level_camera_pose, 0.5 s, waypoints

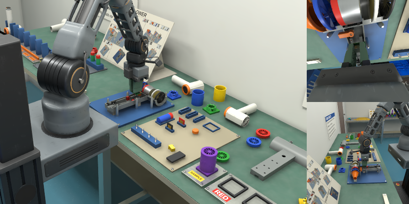R -42 705 1409, 0 100 0, 64 0 -77, 13. Base. Camera 787, 2 48 88, 100 -4 0
R489676602500600500564500423013 B500500500

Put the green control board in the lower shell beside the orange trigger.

R489679603500600500564500423010
